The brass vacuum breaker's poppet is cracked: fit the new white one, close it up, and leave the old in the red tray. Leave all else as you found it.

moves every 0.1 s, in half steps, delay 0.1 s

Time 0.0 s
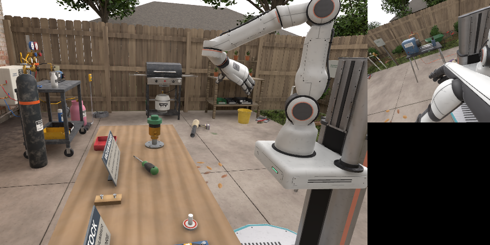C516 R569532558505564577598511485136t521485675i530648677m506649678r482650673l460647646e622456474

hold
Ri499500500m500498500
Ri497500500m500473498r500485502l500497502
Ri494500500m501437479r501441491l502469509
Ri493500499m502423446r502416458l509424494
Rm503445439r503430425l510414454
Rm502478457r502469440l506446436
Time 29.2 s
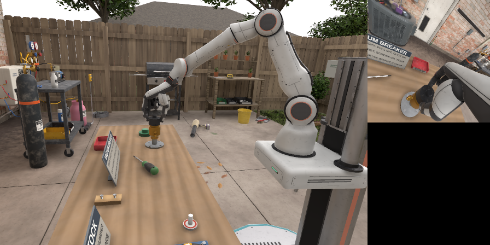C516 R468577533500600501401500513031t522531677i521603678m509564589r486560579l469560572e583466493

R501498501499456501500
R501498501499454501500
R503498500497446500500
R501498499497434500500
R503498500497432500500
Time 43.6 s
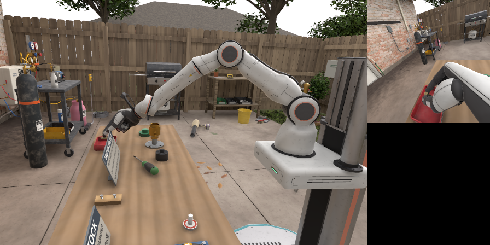C516 R407595524430568478471500596000t522553676i522582678m510564589r486561579l469560572e547497490

Rt501510497i501491497
Rt501506498i501495498
R501500499l500500501
R504508498
R506516500m500500501r499500501l500499501
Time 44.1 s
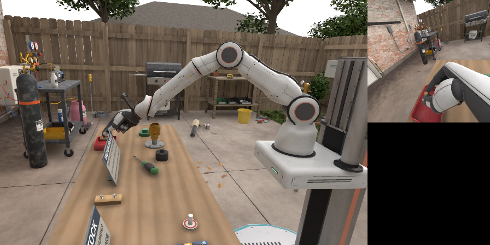C516 R407596524430568478471500596000t522553676i523582678m510564589r486561580l469560572e547497490

R507528501
R507534501
R506530500
R504516501500500500500t501504499i500496499
R503506500t500501500i500499500
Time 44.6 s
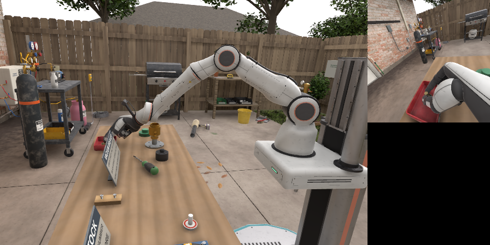C516 R408604525430568478470500596000t522553676i523583678m510564590r485561581l468559573e545500491

R503500500t500499500i500501500
Rt500499500i500501500
Rt500498500i500502500
Rt500498500i500503500
Rt500494500i499506500m500499502r500499502l500499502
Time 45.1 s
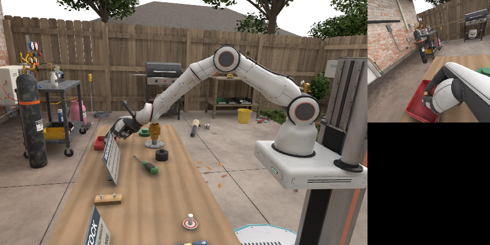C516 R408604525430568478470500596003t521550676i523585678m510564590r485561581l468559573e545501491

Rt500488500i499511500m499501505r501497505l501498505
Rt500488501i499510500m499498509r500499504l501499504
Rm499500506r501496506l502497505
Rt500497500m500497507r500497505l502497505
Rt500499500m500498506r500497505l501498504
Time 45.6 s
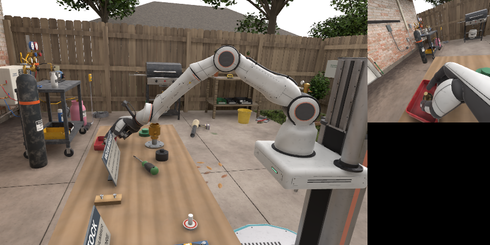C516 R408604525430568478470500596021t521537677i522597678m509563600r486556588l470555580e545501491

Rm500499505r500500503l501500503
Rm500501503r500501502
Rr500501502l500501502
Rr500501502
Rr500501502
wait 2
R503486500
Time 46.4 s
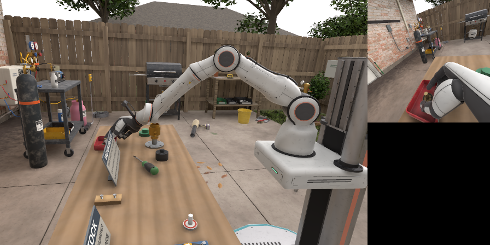C516 R408604525430568478470500596022t521536677i522597678m509562605r486557594l470555584e545501491

R501472499
R504446496504498501500
R510428490509496502500
R520416475512494505500
R531416458514490505500
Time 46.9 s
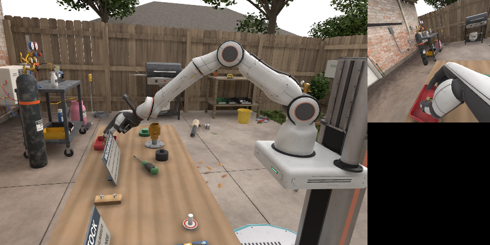C516 R408594524430568480469497595022t521536677i522597678m509562605r486557594l470555584e549494489

R542430440516486504500
R552448429516484501500
R560464417514482499500
R562476416513480498500
R563488411511476497500
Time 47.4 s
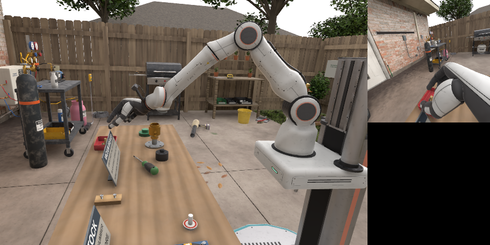C516 R422576505430569481457481588022t521536677i522597678m509562605r486557594l470555584e565476480

R565496413510476498500
R566502411508474500500
R564506410507474498500
R565510413507474498500
R565512413504472498500
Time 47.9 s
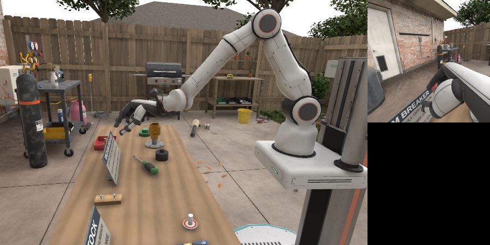C516 R440576481436572473439474575022t521536677i522597678m509562605r486557594l470555584e576468475

R565514413501470499500
R563516414500470500500
R562516416499470499500
R563518417497468497500
R565518418494468497500
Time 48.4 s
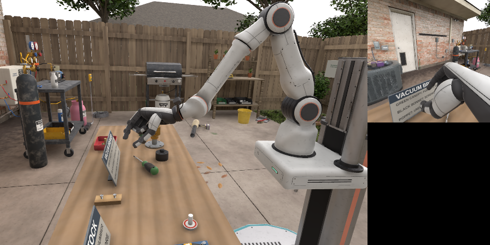C516 R457580457445573460422472556022t521536677i522597678m509562605r486557594l470555584e583464472

R565522418494468497500
R563522420493468496500
R565522418491466495500
R568524421491466492500
R569524422490468490500
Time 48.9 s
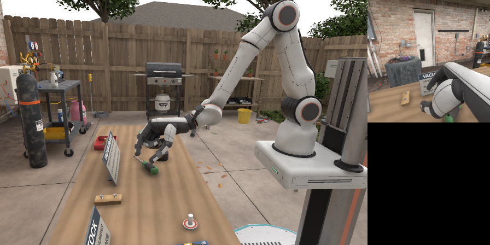C516 R475586434461572443408477533022t521536677i522597678m509562605r486557594l470555584e585464470

R568524424488468489500
R568526427488466486500
R569526428488466486500
R571526429488466483500
R567526434489466482500
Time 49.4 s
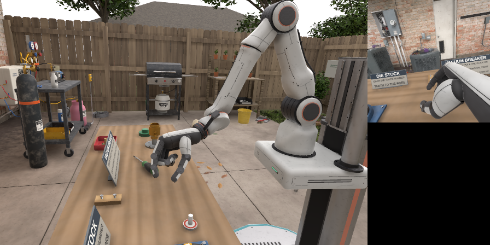C516 R495593413488569429401489506022t521536677i522597678m509562605r486557594l470555584e582465468

R563524441491468483500
R548520457492476488500
R530512473494484492500
R517506488
hold
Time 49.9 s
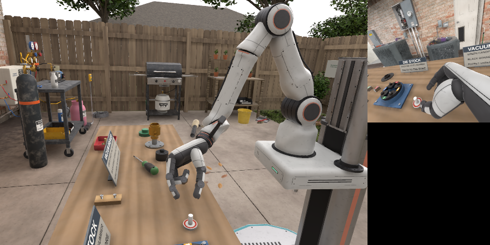C516 R509598401511564424401500485022t521536677i522597678m509562605r486557594l470555584e577468466

hold
hold
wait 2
R500498503
hold
hold
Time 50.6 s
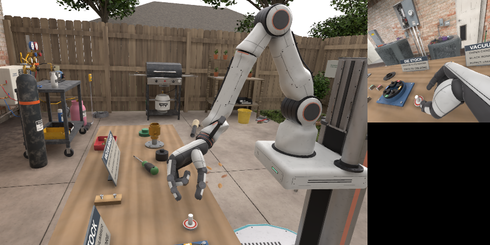C516 R509598401512564424401500484022t521536677i522597678m509562605r486557594l470555584e577468466

hold
R502502491
R503506479
R506512462
R506516449
R505522453
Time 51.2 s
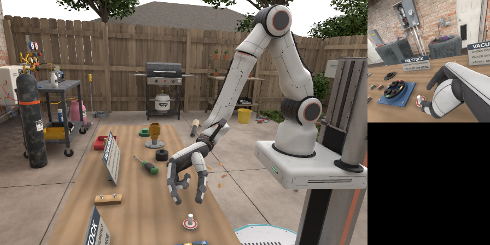C516 R510600394512564424401500484022t521536677i522597678m509562605r486557594l470555584e575470461

R506522464
R504518481
R503510494
R503504500
hold
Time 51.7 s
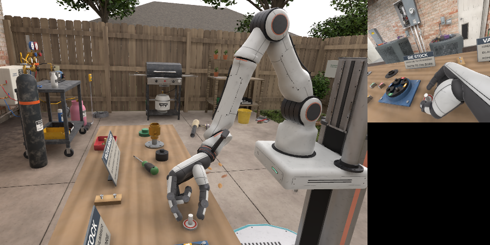C516 R510605387512564424401500484022t521536677i522597678m509562605r486557594l470555584e571473457

hold
Rt500504500i500496500
Rt500506500i500494500
Ri500494500
Rt500505500i500494500
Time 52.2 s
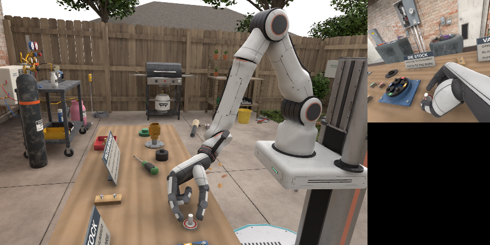C516 R510605387512564424401500484014t521542677i522592678m509562605r486557594l470555584e571473457

Rt500504500i500494500
Rt500505500i500494500
Rt500505500i501493500
Rt500505500i501493500
Rt500505500i501493500
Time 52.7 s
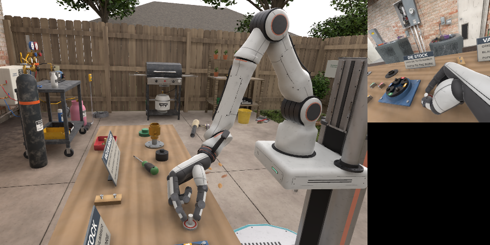C516 R510605387512564424401500484004t522548677i523583679m509562605r486557594l470555584e571473457

Rt500505500i501493500
Rt500504498i500495498
Rt500509497i501490496m500500497r500500497l501501498
Rt501515495i502486494m500499495r500500496l501501496
Rt502516495i503485494r500500496
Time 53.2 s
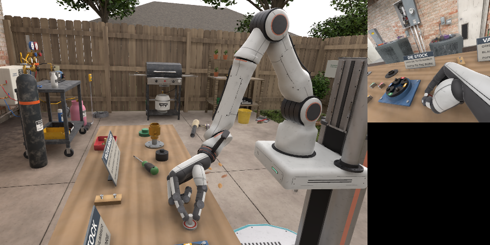C516 R510605387512564424401500485000t521550677i523579678m509562603r486557592l470556583e571473457

Rt502516495m500500495r500500496l501501496
Rm500500495r500500496l501501497
Ri502485495r500500496l501501497
Rm500500496r499501496l500501497
Rm500500496r499501496l500500497
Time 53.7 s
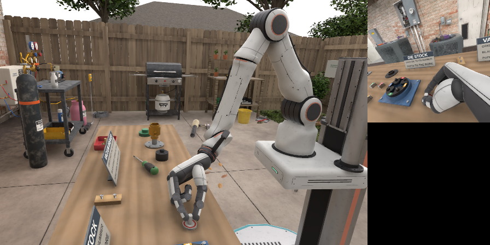C516 R510605387512564424401500485000t521551676i523579678m509562596r486557585l470558577e571473457

R501496501m500500496r500501496l500501497
R500488503m500501496r500501497l500501497
R499478507500502500500
R490464523500506500500m500501497r499502498l500501498
R479456540500510500500
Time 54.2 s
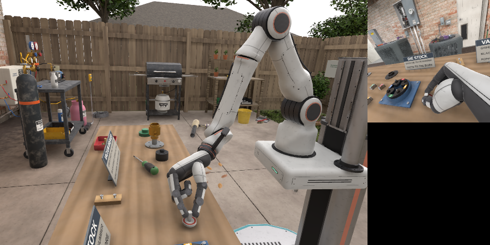C516 R510602388511564424401500486000t521551676i523579678m509563591r486559581l469559573e573471458

R467456562500516503500
R462462579501522501500m500501499r500502499
R460466588500524500500
R458468589500524500500
R461472589501524501500
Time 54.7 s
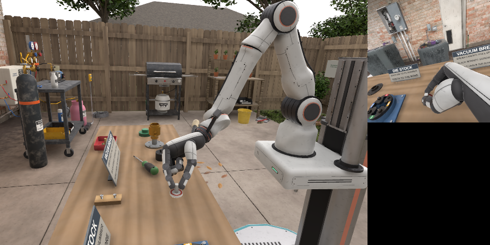C516 R498591410495564424400499506000t521551676i523579678m509564589r486561579l469560572e584464468

R461472592501526501500
R464474592500526503500
R464474598501526501500
R470476595501524501500
R468474596501526501500
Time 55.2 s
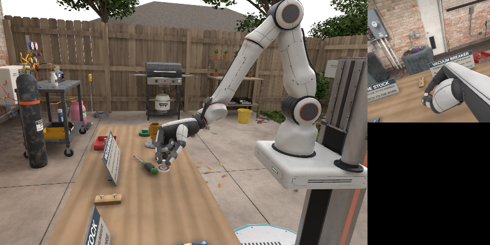C516 R487584436476565428404498529000t521551676i523579678m509564589r486561579l469560572e591461475

R471478596500526500500
R471478596500524500500
R474478599501524501500
R477478596501524501500
R478478597500524503500
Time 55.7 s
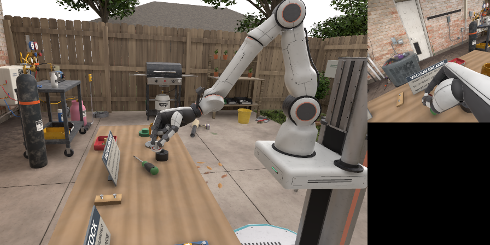C516 R478578463460564435413498550000t521551676i523579678m509564589r486561579l469560572e595460479

R478478600500524503500
R481480600501524501500
R483480601501524501500
R485482598500524500500
R487484600500524500500
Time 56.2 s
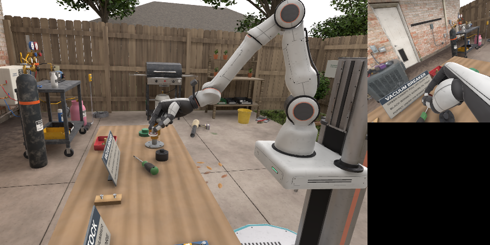C516 R472573490446564444426497567000t521551676i523579678m509564589r486561579l469560572e597460483

R488486601501524501500
R491488601500522500500
R493488602500522500500
R494494601500522500500
R497504595500522497500
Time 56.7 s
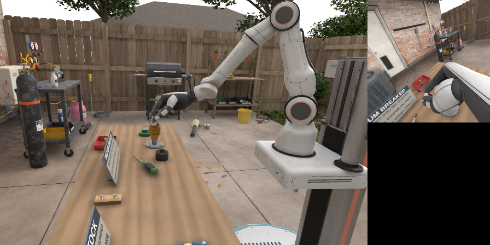C516 R469570518437563456441498581000t521551676i523579678m509564589r486561579l469560572e595461488

R499510589498520496500
R501514564499514499500
R503512538499510499500
R501506514
hold
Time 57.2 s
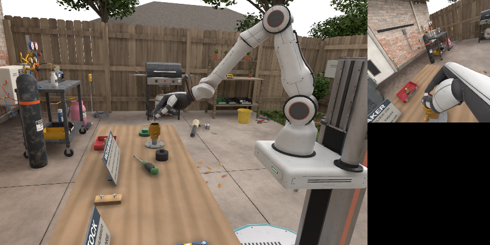C516 R469573534433564461450501587000t521551676i523579678m509564589r486561579l469560572e592463493

hold
R503498500
hold
R503502497
R504506496
R504508496
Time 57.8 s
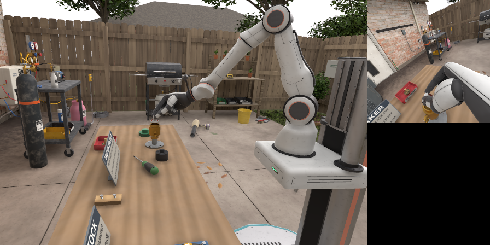C516 R469574534433564462451500587000t521551676i523579678m509564589r486561579l469560572e591463493

R503508497
R503508497
R503510497
R501510499
R501510501
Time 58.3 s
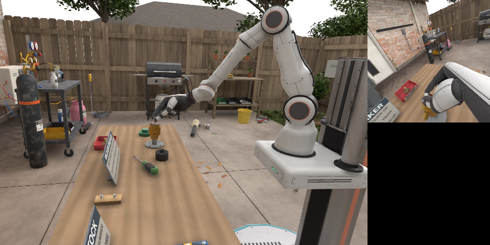C516 R469576533433564462451500587000t522551676i523579678m509564589r486561579l469560572e590464494

R503510500
R501508499
R501510499
R501510501
R503510500
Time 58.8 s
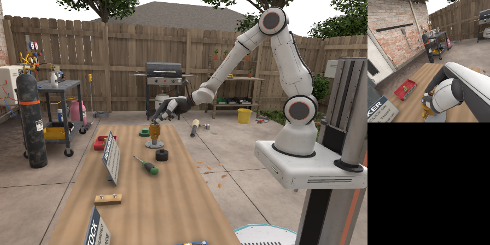C516 R469580533433564462451500587000t522551676i523579678m509564589r486561579l469560572e588465495

R503508500
hold
hold
R503498500t502511497i502489496
R503494500t500504499i500496499
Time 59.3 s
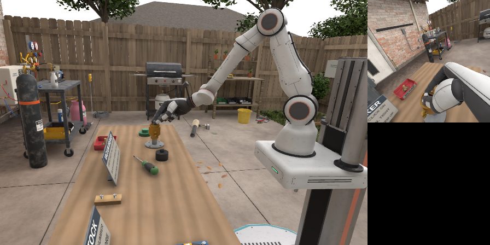C516 R469581533433564462451500587000t522551676i523579678m509564589r486561579l469560572e587465495

Rt500499500i500501500
Rt500499500i500501500
R500496500t500498500i500502500
Rt500498500
R501498499t500495500i499507500m500499502r500499502l500499502
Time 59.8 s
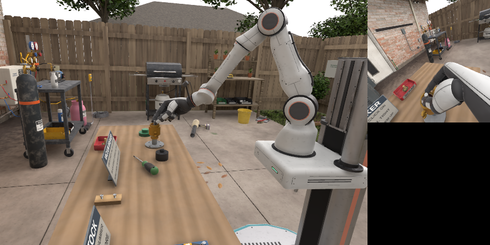C516 R469580533433564462451500587004t522548677i523582679m509564589r486561579l469560572e588465495

Rt500490500i498512500m500500503
Rt500488500i499514500m500498510r500497508l501497507
Rt499488500m500499506r500498505l501498504
Rt500495500m499499510r500496506l501498508
Rt500499500m499500508r500497505
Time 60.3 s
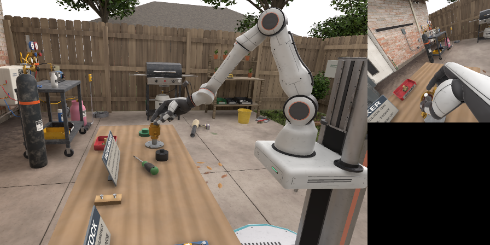C516 R469580533433564462451500587024t521534677i522597679m509562598r486558587l469556579e588465495

Rt500502500l501499506
Rt501500500i499501499r500500503
R501492499t500494500i499507499m500500502r500501502
R501482499t500488500i500512500m500500501r500501502
R501470496500498497500t500488500i500513500r500501502
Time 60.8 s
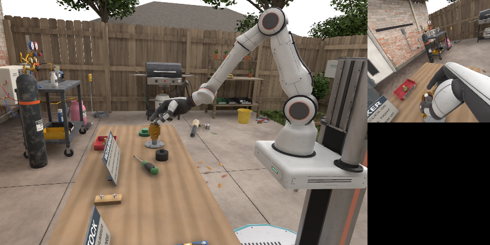C516 R469579533433564462451500587032t521529677i521604678m509562605r486556592l470555585e589464494

R501464493497494494500t500492500
R501466487497490492500
R505476483498486487500
R506480479499486486500
R510486468509488487500
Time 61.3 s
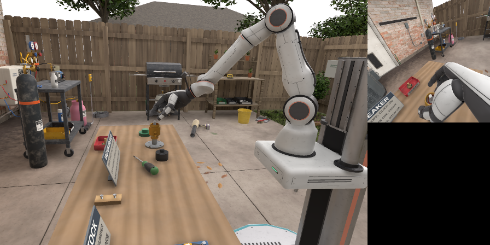C516 R470572529443569455444507582044t521522677i522612678m509562605r486557594l470555585e594462491

R515492448519486488500
R516500436525484488500
R516506433526484486500
R516514436525482485500
R515518437525482485500
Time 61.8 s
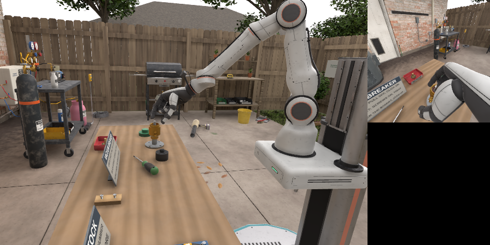C516 R475573514458584466433497574044t521522677i522612678m509562605r486557594l470555585e601459483

R513526441525482485500
R512530443525480482500
R512536446523480481500
R511538450522482482500
R508544456520482481500
